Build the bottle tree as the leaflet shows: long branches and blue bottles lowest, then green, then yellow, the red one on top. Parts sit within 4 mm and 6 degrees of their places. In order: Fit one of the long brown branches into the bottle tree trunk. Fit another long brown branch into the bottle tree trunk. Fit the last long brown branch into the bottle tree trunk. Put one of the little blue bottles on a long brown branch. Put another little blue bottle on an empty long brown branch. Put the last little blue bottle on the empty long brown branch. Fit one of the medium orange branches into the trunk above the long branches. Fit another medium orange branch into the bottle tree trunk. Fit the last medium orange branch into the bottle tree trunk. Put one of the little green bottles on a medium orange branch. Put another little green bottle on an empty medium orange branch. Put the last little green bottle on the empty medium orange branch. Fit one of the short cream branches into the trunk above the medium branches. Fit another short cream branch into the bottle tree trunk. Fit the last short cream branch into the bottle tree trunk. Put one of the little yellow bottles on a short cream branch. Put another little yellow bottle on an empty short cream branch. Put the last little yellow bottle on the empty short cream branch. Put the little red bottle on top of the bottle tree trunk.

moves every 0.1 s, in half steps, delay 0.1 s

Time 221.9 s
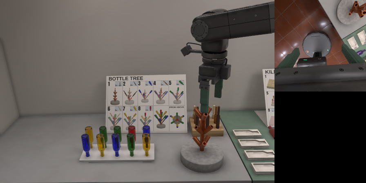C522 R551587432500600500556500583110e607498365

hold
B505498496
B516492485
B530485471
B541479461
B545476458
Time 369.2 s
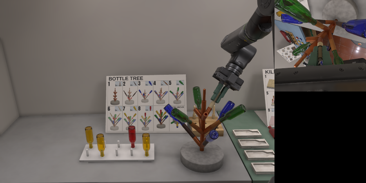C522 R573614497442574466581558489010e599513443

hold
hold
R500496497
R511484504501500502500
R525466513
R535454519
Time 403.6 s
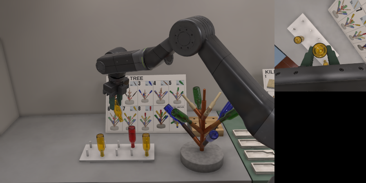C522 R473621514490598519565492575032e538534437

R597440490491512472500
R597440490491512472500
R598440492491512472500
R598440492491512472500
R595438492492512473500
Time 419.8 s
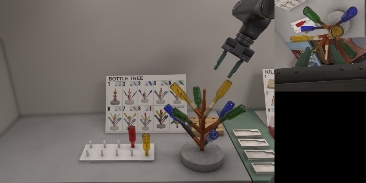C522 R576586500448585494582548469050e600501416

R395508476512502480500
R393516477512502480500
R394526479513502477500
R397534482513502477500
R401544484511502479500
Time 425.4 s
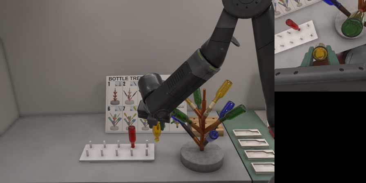C522 R514623467508585552595510469032e560508405

R567434445524506502500
R573434451524504502500
R578436460527504502500
R581436467527504502500
R584436475527506502500
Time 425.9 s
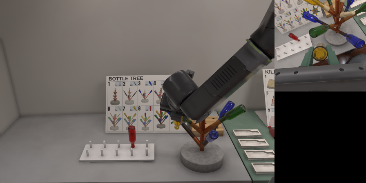C522 R532606453509570571593520469032e583499392

R589438481524506502500
R591442490524504502500
R590446498521502501500
R575460505514502502500
R555474508507502499500
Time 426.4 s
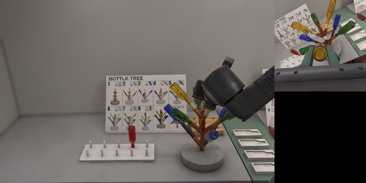C522 R556590450510554584592528471032e612498386

R528488506
hold
hold
hold
hold
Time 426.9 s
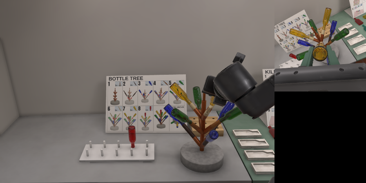C522 R561588451511552585592528471032e622499384

hold
R498500501
R497500502
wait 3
R502510506498500501504
R503522513
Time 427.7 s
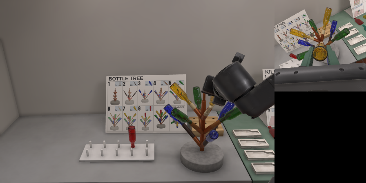C522 R561588451511552585592528471032e621499384

R501526517498498501500
R499522518
R500518516
R498514514
R500514516
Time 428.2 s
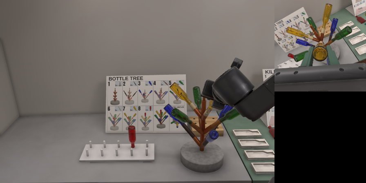C522 R561594455509553584591529471032e615498384

R501518517
R500522523
R500524526
R500526526
R500524523
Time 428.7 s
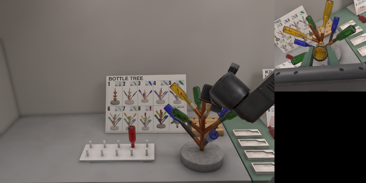C522 R561599461510553584591529471032e606498386

R501518517
R500512513
R499506506
hold
hold
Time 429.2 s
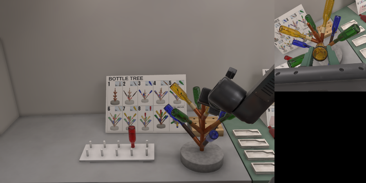C522 R561603464509553584591529472032e599498389

R500500503500500500500
hold
hold
hold
R500500500
hold
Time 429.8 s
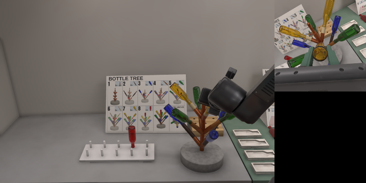C522 R561603464509553584591529472032e600498389

hold
hold
R500500503500500500518
hold
hold
hold
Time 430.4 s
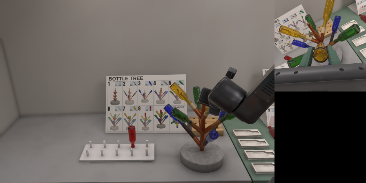C522 R561603464509553584591529472048e600498389

hold
R499492486
R497482467
R493470452
R491464446
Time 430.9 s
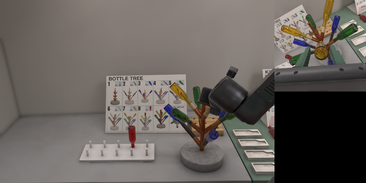C522 R560600460509553584591529472050e603497387

R476464460497500500500
R455470485493500498500
R429478513486496495500
R411488532478494492500
R403498545473492491500
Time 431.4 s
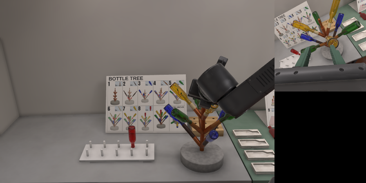C522 R549592455509559580593525472050e608498386

R404510552470488491500
R410520557468486492500
R417528560468486492500
R421534562469486493500
R425540564469486493500
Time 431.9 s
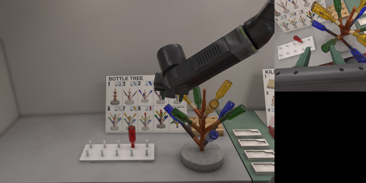C522 R524597470508579561597509477050e586499394

R429544565469484493500
R434550565471484495500
R439554565469484496500
R442558566469482496500
R445560566470482498500
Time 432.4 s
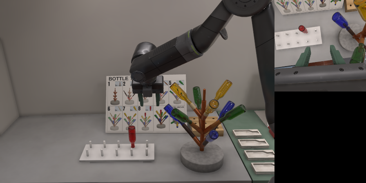C522 R506610487505593537599499490050e563508411

R449564565470482501500
R455566563470482501500
R457568562470482501500
R460572559471484502500
R466574560475486504500
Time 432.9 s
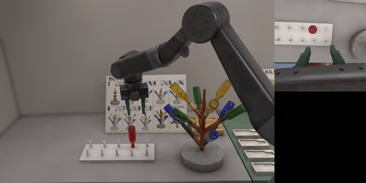C522 R493627503502599513600497505050e545526433

R475568550484490502500
R483556534491494502500
R491534517
R498512507
hold
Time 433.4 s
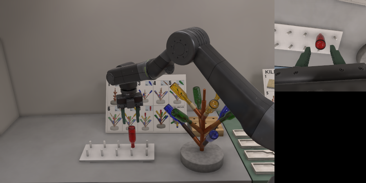C522 R486643515500600499599500513050e537545448

hold
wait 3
R502496496
hold
hold
hold
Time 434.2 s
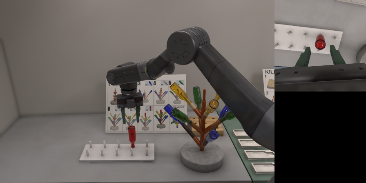C522 R487643515500600499599500513050e537545447

R502518499
R503538498
R503552498501498502500
R502552499
R502548499
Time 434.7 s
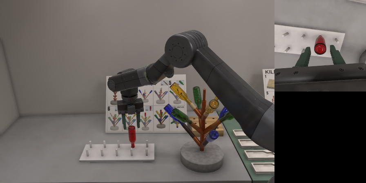C522 R487651514499600500599501514050e535547449

R502540499
R502524499
hold
hold
R500496497502500499460
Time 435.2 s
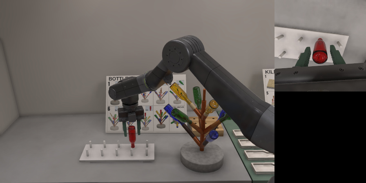C522 R487659514499600500599501514050e534551450

R499498498500500500460
R500498500500500500460
R503498500500500500460
R502498499500500500490
R500498497500500500490
R502494499500500500490
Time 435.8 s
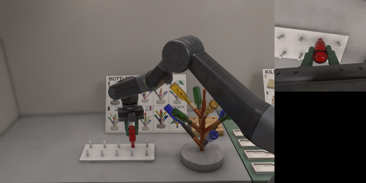C522 R487659515500600500599500514032e533552450

R502474499
R502450499
R502438499
R502442499
R502464499
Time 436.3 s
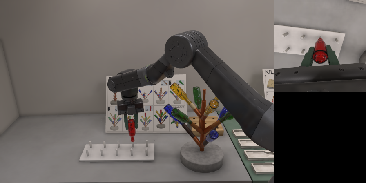C522 R487650514500600500599500514032e535547449

hold
hold
R507474487
R516446475
R530422461500496500500
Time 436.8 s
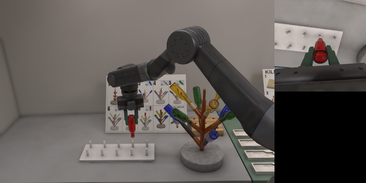C522 R488643513500600500599500514032e537544447

R543416451500490500500
R552410447500486500500
R557412450499486498500
R563414454499486498500
R566416458499486498500
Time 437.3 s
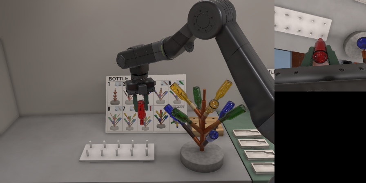C522 R500620501500600500597500524032e550524435

R572416462500486500500
R577418465500486500500
R581420470499486498500
R583424473499486498500
R584426477500484500500
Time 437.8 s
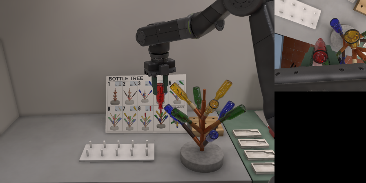C522 R520599492500600500593500537032e568509421

R589428481500484500500
R593432486499486498500
R595436492499486498500
R597440498499488498500
R597444500502488499500
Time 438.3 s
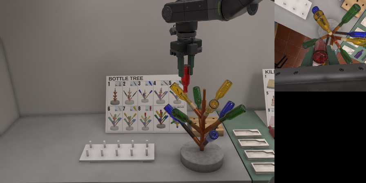C522 R544581488499600500587501549032e585501409

R581458503
R561474503
R532488505499500498500
hold
R500500500
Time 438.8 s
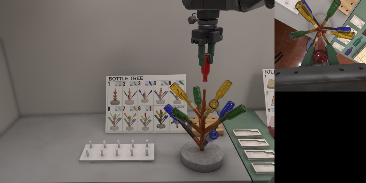C522 R561573489500600500585500553032e593499404

hold
hold
hold
R500512500500498500504
R498524501
R498530501
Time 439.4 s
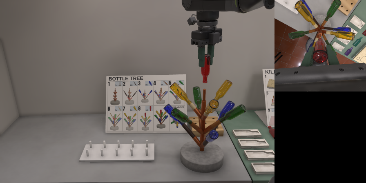C522 R560574489500600500584500553032e593499404

R499530498
R500526497501500502500
R500520497
R502520499
R500522500
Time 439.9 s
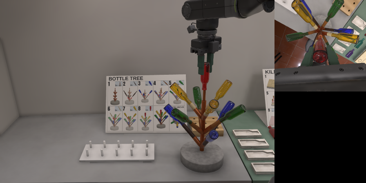C522 R560582489500600500584500554032e592500406

R500528500
R499534498
R499536498
R499534498
R500526500
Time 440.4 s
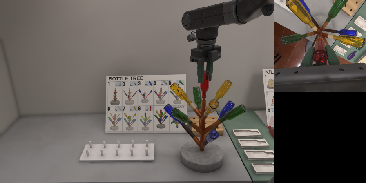C522 R560591490500600500584500554032e591500408

R502518499
R500508497
hold
hold
R500500500500500500500
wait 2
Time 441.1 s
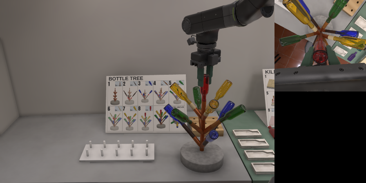C522 R560593490499600501584500554032e590500409

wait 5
R500500500500500500518
hold
hold
hold
hold
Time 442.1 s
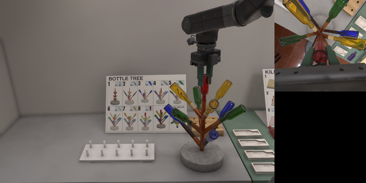C522 R560593490500600500584500554035e590500409

R500498497
hold
R500484497
R500464497498500501530
R500446497
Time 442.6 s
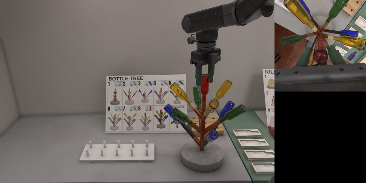C522 R560591490499600500584500554059e590500408

R502440496
R510444480
R519452460
R529454437
R537450420
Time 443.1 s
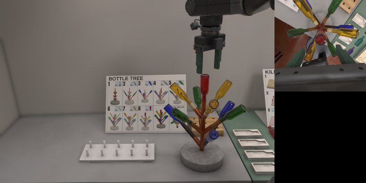C522 R562578486499600500584501554080e595499401

R535452424
R527462441
R516478465499500498500
R506492485
hold
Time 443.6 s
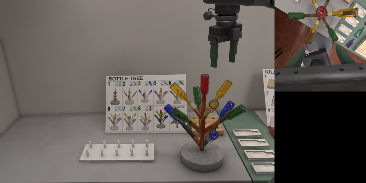C522 R570567469499600500584501554080e605498384

hold
hold
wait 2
R498500501
hold
hold
